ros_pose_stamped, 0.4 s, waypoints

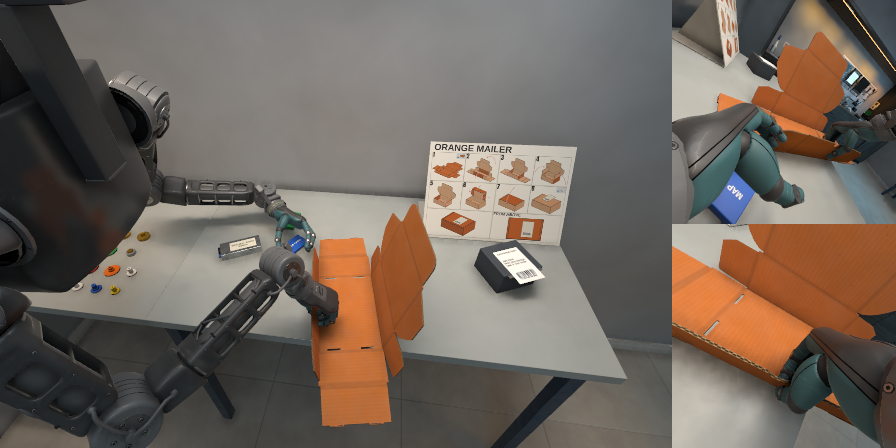R 425 35 878, -22 6 -97, 97 4 -22, 0, tips 14 39 121, 19 51 121, 5 55 122, -12 55 121. L 335 244 911, 5 -94 -35, -100 -5 0, 67, tips 15 -6 124, 21 -88 126, 4 -88 125, -12 -89 122. Base. Camera 513 -453 1607, -5 75 -66, 100 5 -2
right_pose: {position: {x: 0.4246, y: 0.0348, z: 0.8778}, orientation: {x: -0.692, y: -0.713, z: 0.055, w: 0.102}}
right_gripper: {position: 0.0000}
right_thumb: {thumb_x: 0.0139, thumb_y: 0.0389, thumb_z: 0.1213}
right_index: {index_x: 0.0191, index_y: 0.0512, index_z: 0.1210}
right_middle: {middle_x: 0.0046, middle_y: 0.0551, middle_z: 0.1219}
right_ring: {ring_x: -0.0122, ring_y: 0.0549, ring_z: 0.1207}
left_pose: {position: {x: 0.3349, y: 0.2439, z: 0.9107}, orientation: {x: 0.594, y: -0.566, z: 0.414, w: 0.395}}
left_gripper: {position: 0.0673}
left_thumb: {thumb_x: 0.0149, thumb_y: -0.0058, thumb_z: 0.1244}
left_index: {index_x: 0.0209, index_y: -0.0880, index_z: 0.1255}
left_middle: {middle_x: 0.0037, middle_y: -0.0883, middle_z: 0.1250}
left_ring: {ring_x: -0.0124, ring_y: -0.0891, ring_z: 0.1220}
base: {forward: 0.0000, left: 0.0000, turn_left: 0.000}

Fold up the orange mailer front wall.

right_pose: {position: {x: 0.4138, y: 0.0344, z: 0.8602}, orientation: {x: -0.691, y: -0.712, z: 0.068, w: 0.110}}
right_thumb: {thumb_x: 0.0202, thumb_y: 0.0685, thumb_z: 0.1062}
right_index: {index_x: 0.0197, index_y: 0.0392, index_z: 0.1160}
right_middle: {middle_x: 0.0047, middle_y: 0.0502, middle_z: 0.1203}
right_ring: {ring_x: -0.0117, ring_y: 0.0507, ring_z: 0.1190}
left_pose: {position: {x: 0.3315, y: 0.2416, z: 0.9104}, orientation: {x: 0.592, y: -0.566, z: 0.414, w: 0.396}}
left_gripper: {position: 0.0675}
left_thumb: {thumb_x: 0.0150, thumb_y: -0.0058, thumb_z: 0.1244}
left_ring: {ring_x: -0.0125, ring_y: -0.0890, ring_z: 0.1220}
base: {forward: -0.0001, left: -0.0001, turn_left: 0.000}
